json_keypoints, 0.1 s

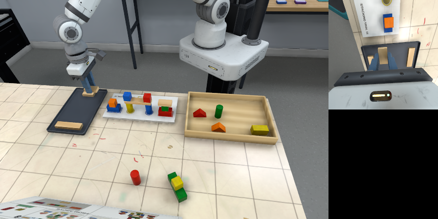R 647 -111 101, 0 -1 -100, 79 61 0, 24. Base. Camera 847 526 566, -47 -53 -71, -72 70 -4
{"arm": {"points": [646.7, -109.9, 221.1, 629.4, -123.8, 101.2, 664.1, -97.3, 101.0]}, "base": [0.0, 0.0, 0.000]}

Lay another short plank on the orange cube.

{"arm": {"points": [629.7, -66.9, 233.8, 621.2, -73.2, 113.9, 637.1, -61.0, 113.8]}, "base": [-0.1, 0.0, 0.000]}
